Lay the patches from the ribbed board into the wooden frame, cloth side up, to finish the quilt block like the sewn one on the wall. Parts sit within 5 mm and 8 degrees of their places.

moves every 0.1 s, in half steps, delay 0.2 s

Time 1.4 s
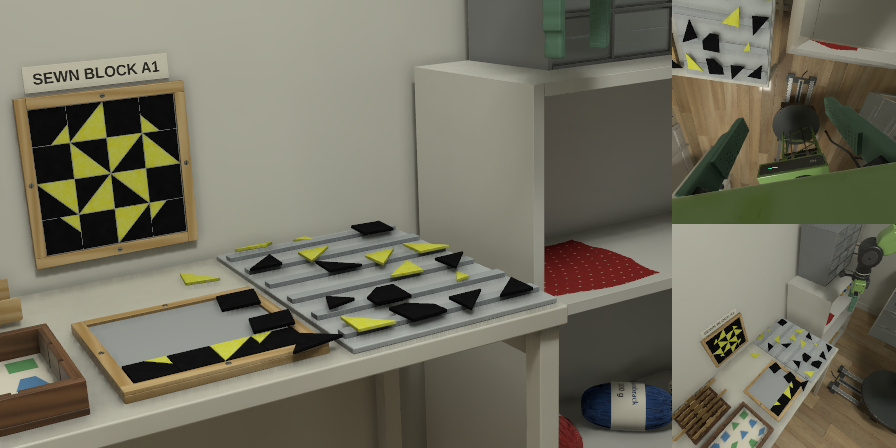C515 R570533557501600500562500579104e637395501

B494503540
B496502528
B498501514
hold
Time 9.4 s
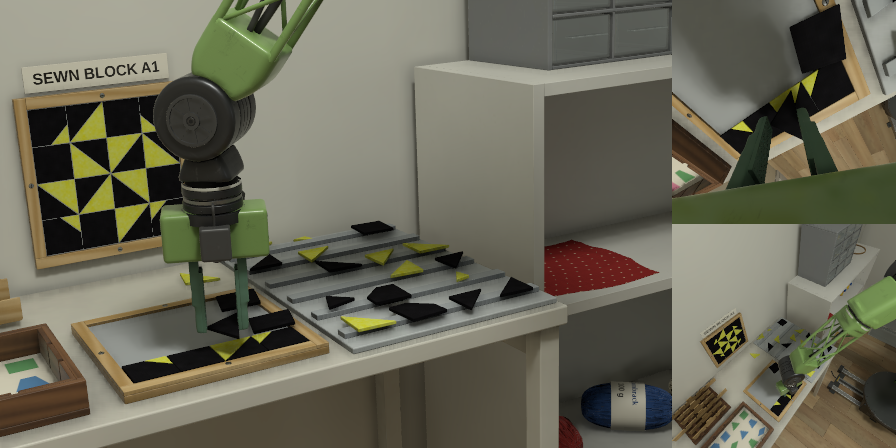C515 R464601511499600503599501516034e542452492

R472500496499464498500
R472500496500464500500
R471500498500464500500
R470500496499464498500
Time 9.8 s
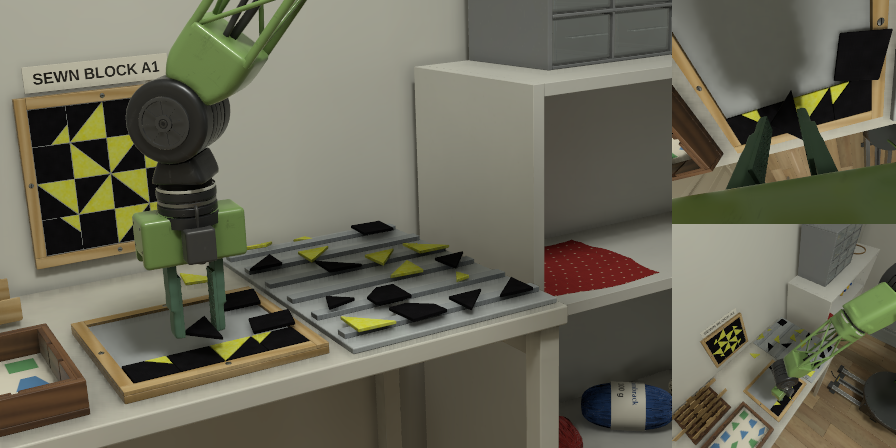C515 R457601510499600502590500544034e539456492

R472502496499464498500
R472500496500464500500
R472498497500464500500
R470500496500464500500
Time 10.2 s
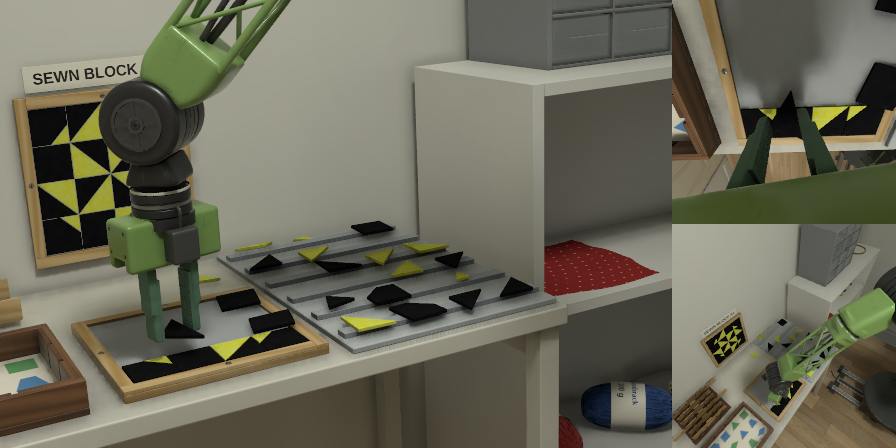C515 R451601510500600501574499567034e536460491

R470502496500462500500
R472502496499464498500
R473500495500466500500
R476502496498470501500
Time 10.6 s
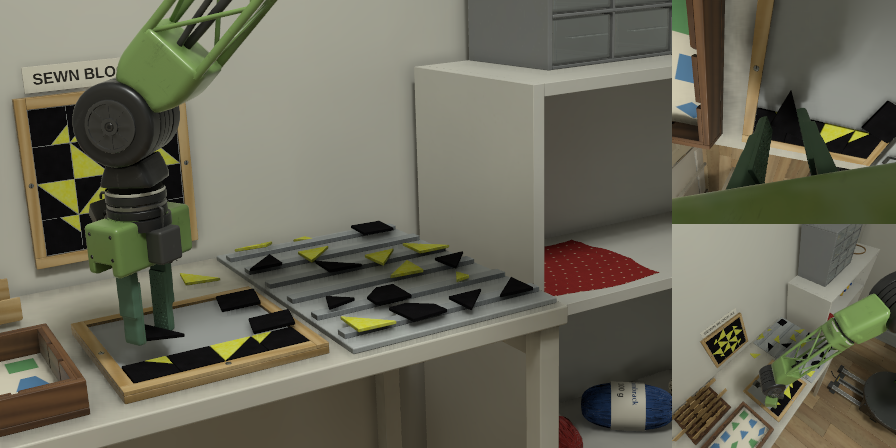C515 R444601509500600501552499585034e533464491

R481502498498476501500
R487506500500484500500
R493508499500490500500
R497510499
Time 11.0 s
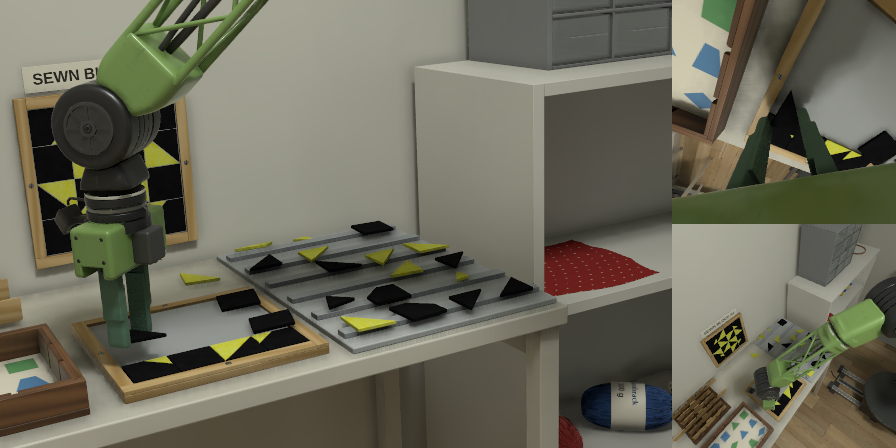C515 R440602508500600500535500594034e530468491

R500508500
R500506500
R500504500
hold
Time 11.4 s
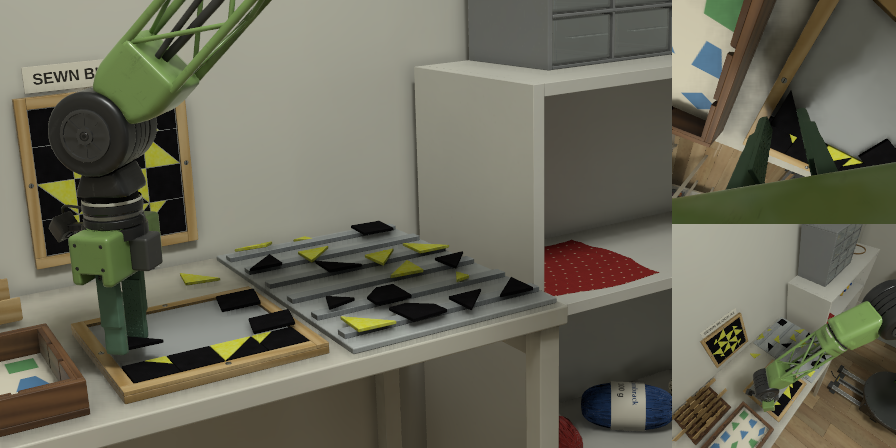C515 R439604508500600500530500595034e529469491

R500500500
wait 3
R500504500
R500508500
R500512500
R500512500
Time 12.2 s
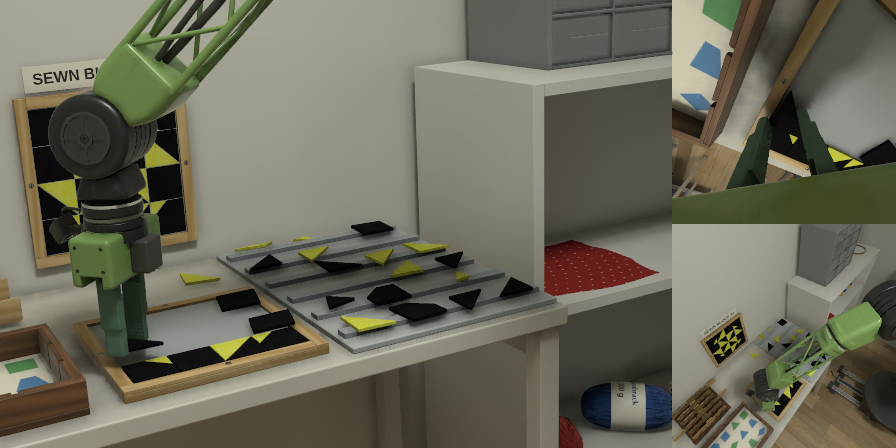C515 R439604508500600500531500595034e529470491

R500510500
R500508500
hold
R500502500
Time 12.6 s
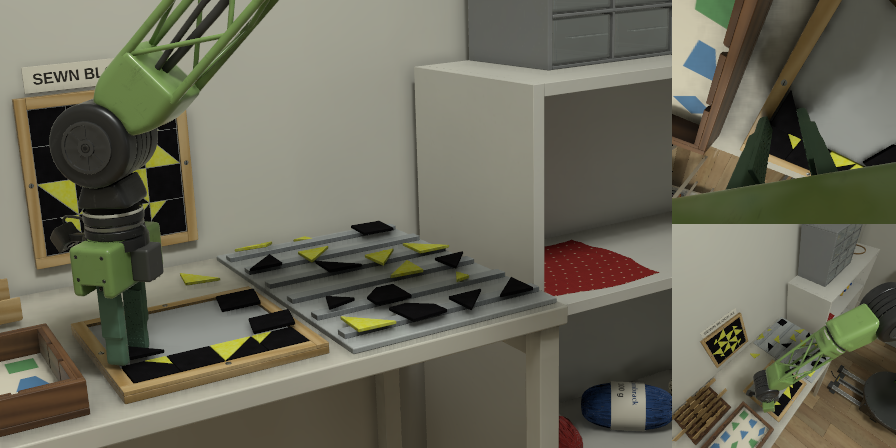C515 R439606508500600500531500595034e528471491

hold
R501502497
hold
R499502498
hold
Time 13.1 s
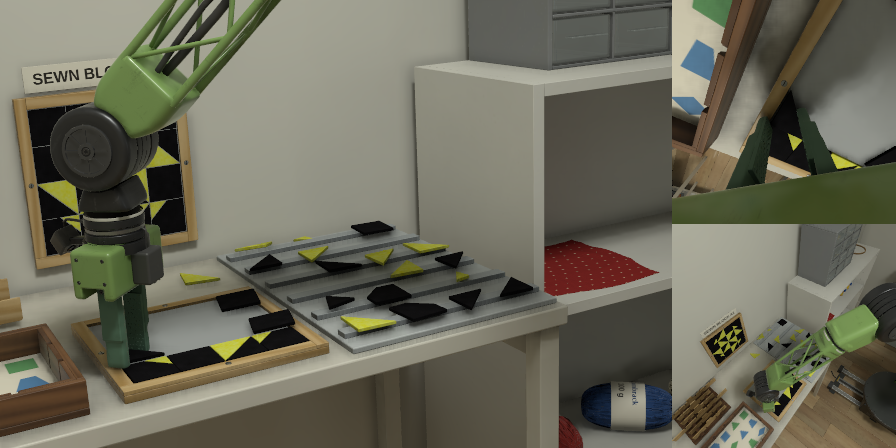C515 R439607508500600500531500595034e528472491

R500502500
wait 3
R500500500500500500510
R500500500500500500503
R499500498
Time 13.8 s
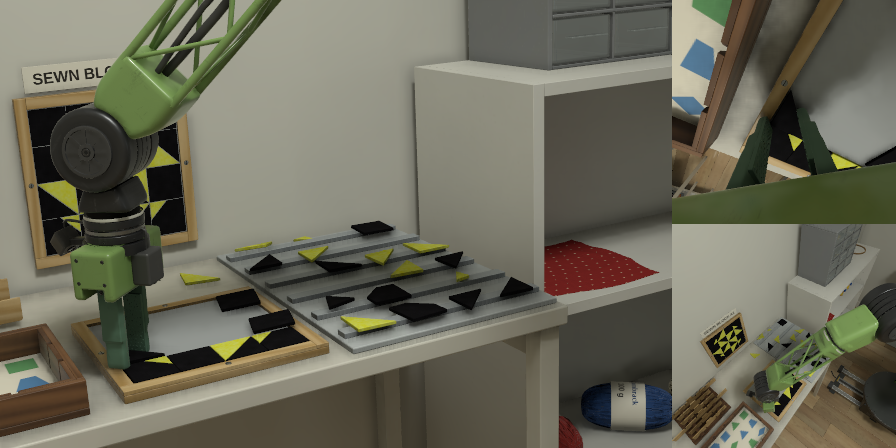C515 R439607508500600500531500595034e528472491

R498492496
R500478500500498500506
R503472505
R507476515500494500500
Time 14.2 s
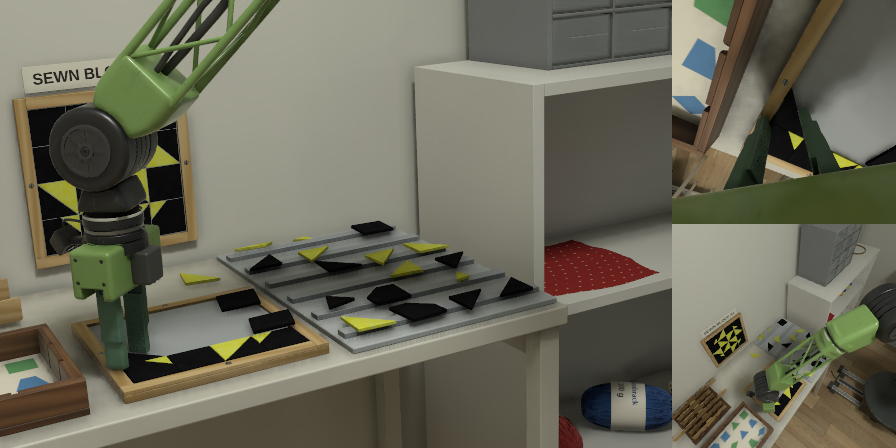C515 R439607508500600500530500595037e528471491

R517482532500484500500
R528488551500474500500
R539496575500462500500
R548500595500454500500
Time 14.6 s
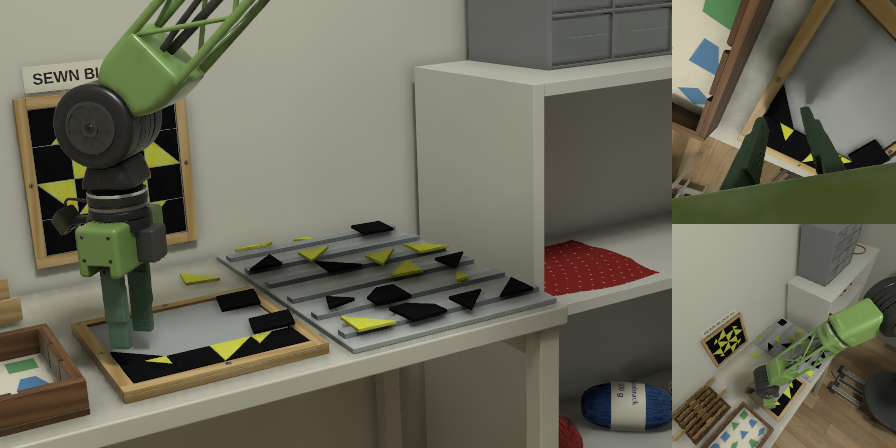C515 R441601511500600500524500597042e531468493

R555500605502450499500
R558498606502448499500
R558498606500446500500
R557500608500446500500
